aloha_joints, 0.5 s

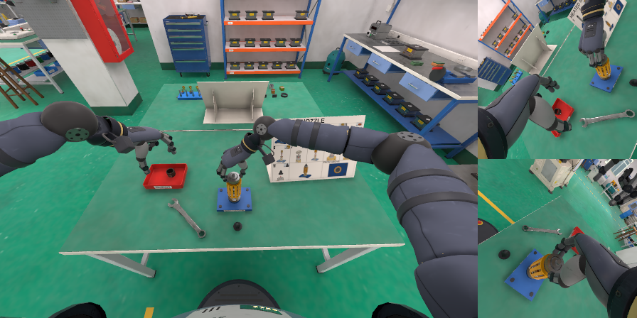R joints 81 24 -95 86 110 -54 -49, 496 20 180, -1 0 -100, -20 98 0, 39, tips 14 20 124, 24 73 125, 6 74 125, -10 42 56, -22 41 51. L joints 86 74 -80 127 78 -62 26, 465 239 310, 0 0 -100, -87 49 0, 80, tips 15 1 125, 24 -94 126, 6 -94 125, -10 -41 67, -21 -39 60. Torso joints 775. Base. Head 0 48. Camera 128 0 685, 67 0 -74, 0 -100 0
[1.504, 1.291, -1.393, 2.210, 1.355, -1.084, 0.457, 0.84, 0.015, 0.001, 0.125, 0.024, -0.094, 0.126, 0.006, -0.094, 0.125, -0.010, -0.041, 0.067, -0.021, -0.039, 0.060, 1.418, 0.421, -1.658, 1.502, 1.925, -0.944, -0.861, 0.41, 0.014, 0.020, 0.124, 0.024, 0.073, 0.125, 0.006, 0.074, 0.125, -0.010, 0.042, 0.056, -0.022, 0.041, 0.051, 0.775, 0.000, 0.000, 0.000, 0.001, 0.837]

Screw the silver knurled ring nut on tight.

[1.527, 1.287, -1.409, 2.207, 1.361, -1.087, 0.459, 0.84, 0.015, 0.001, 0.125, 0.024, -0.094, 0.126, 0.006, -0.095, 0.125, -0.010, -0.041, 0.067, -0.021, -0.039, 0.059, 1.578, 0.488, -1.887, 1.788, 1.330, -0.629, 0.292, 0.25, 0.018, 0.050, 0.114, 0.023, 0.058, 0.122, 0.006, 0.060, 0.121, -0.011, 0.043, 0.056, -0.022, 0.042, 0.051, 0.773, 0.000, 0.000, 0.000, 0.001, 0.837]
